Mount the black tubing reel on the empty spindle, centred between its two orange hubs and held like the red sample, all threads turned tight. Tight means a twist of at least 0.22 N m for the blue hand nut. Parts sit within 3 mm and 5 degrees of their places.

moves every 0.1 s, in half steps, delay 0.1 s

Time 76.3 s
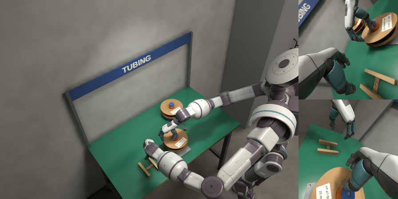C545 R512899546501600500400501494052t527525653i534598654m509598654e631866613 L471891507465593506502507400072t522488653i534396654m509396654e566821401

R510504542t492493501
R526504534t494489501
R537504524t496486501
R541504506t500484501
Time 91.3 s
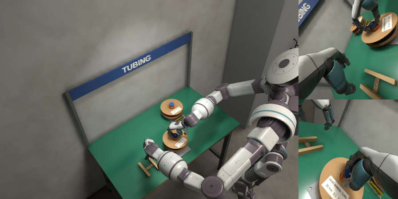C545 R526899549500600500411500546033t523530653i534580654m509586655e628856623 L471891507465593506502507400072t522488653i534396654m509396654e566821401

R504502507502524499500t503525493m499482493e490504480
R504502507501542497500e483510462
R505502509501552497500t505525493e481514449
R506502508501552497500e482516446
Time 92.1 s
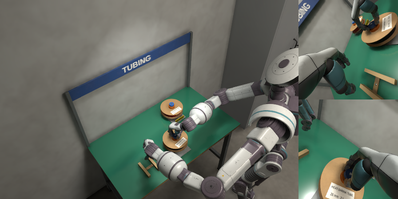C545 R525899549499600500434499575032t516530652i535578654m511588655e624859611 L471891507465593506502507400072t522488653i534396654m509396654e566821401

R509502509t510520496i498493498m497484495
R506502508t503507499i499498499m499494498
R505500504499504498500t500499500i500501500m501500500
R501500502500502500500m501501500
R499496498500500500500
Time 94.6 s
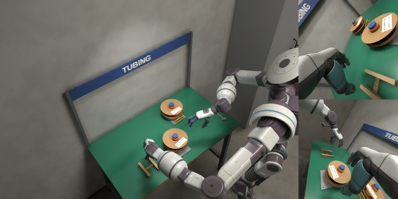C545 R567870550469595498405469500081t521507653i534608654m509608654e656845656 L472891507465593506502507400072t522488653i534396654m509396654e566821401

hold
hold
hold
hold
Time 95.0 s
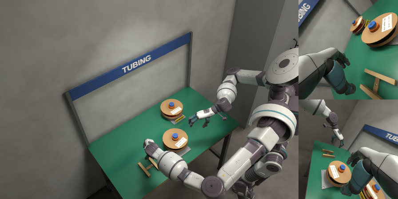C545 R568870550469595497405469499081t521507653i534608654m509608654e656845657 L472891507465593506502507400072t522488653i534396654m509396654e566821401

hold
hold
hold
hold
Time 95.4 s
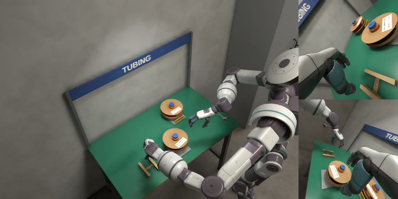C545 R568870550470595497405469499081t521507653i534608654m509608654e656845657 L472891507465593506502507400072t522488653i534396654m509396654e566821401

done
